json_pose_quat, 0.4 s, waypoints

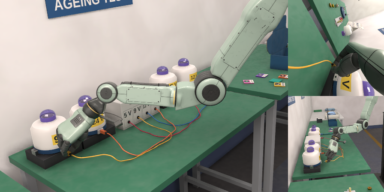R 628 477 870, 54 0 -84, 0 100 0, 0, tips 20 43 149, 21 71 151, 8 54 76, -13 51 67. Base. Camera -344 1058 1446, 66 -67 -34, -73 -68 -8
{"arm": {"position": [0.628, 0.477, 0.870], "rotation": [0.284, 0.002, 0.959, 0.000], "gripper": 0.000, "thumb": [0.020, 0.043, 0.149], "index": [0.021, 0.071, 0.151], "middle": [0.008, 0.054, 0.076], "ring": [-0.013, 0.051, 0.067]}, "base": [0.000, 0.000, 0.000]}

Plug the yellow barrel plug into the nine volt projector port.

{"arm": {"position": [0.630, 0.474, 0.869], "rotation": [0.284, 0.002, 0.959, 0.001], "gripper": 0.001, "thumb": [0.021, 0.050, 0.147], "index": [0.022, 0.065, 0.149], "middle": [0.008, 0.054, 0.078], "ring": [-0.013, 0.051, 0.069]}}
